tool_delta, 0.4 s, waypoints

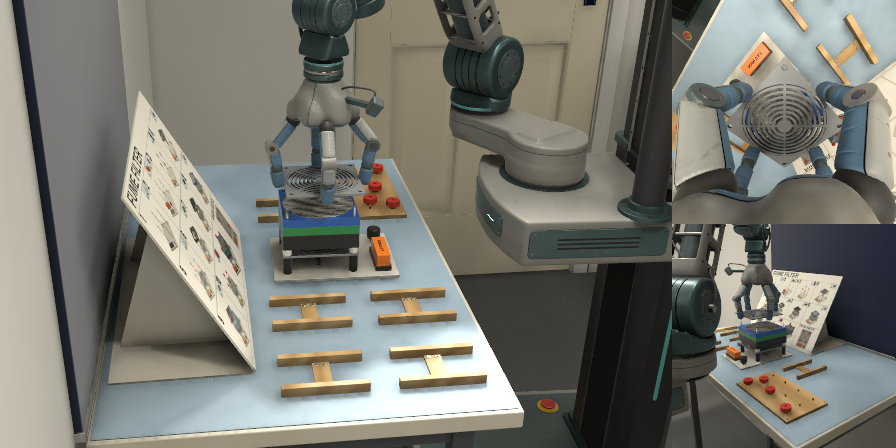R -13 539 1282, 0 100 0, -99 0 -13, 114, tips 0 -65 157, 67 0 158, 0 68 157, -67 0 158. Base. Camera 696, 1 44 90, 100 -1 0

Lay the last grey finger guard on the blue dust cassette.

R487505519500500499486t500515499i477500499m500475499r522500499 B500500500
